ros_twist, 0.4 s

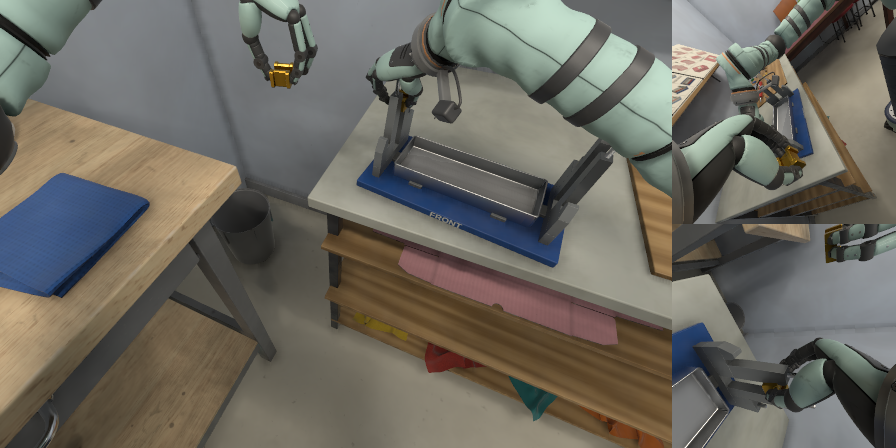R 692 -101 135, 46 -28 -85, 52 86 0, 28, tips 13 24 104, 19 56 106, 4 72 105. L 628 68 208, 0 0 -100, 13 99 0, 20, tips 13 -23 104, 18 -55 105, 4 -55 105. Base. Head 0 34. Camera 237 -1 396, 62 0 -79, 0 -100 0

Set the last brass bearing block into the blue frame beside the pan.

right_twist: {linear: {x: -0.003, y: 0.001, z: -0.038}, angular: {x: -0.33, y: -0.54, z: 0.01}}
right_gripper: {position: 0.013}
right_thumb: {thumb_x: 0.000, thumb_y: 0.000, thumb_z: 0.000}
right_index: {index_x: 0.000, index_y: 0.000, index_z: 0.000}
right_middle: {middle_x: 0.000, middle_y: 0.000, middle_z: 0.000}
left_twist: {linear: {x: -0.001, y: 0.000, z: 0.000}, angular: {x: 0.00, y: 0.00, z: 0.00}}
left_gripper: {position: 0.005}
left_thumb: {thumb_x: 0.000, thumb_y: 0.000, thumb_z: 0.000}
left_index: {index_x: 0.000, index_y: 0.000, index_z: 0.000}
left_middle: {middle_x: 0.000, middle_y: 0.000, middle_z: 0.000}
cmd_vel: {linear: {x: 0.000, y: 0.000}, angular: {z: 0.000}}
head: {pan: 0.00, tilt: 0.00}
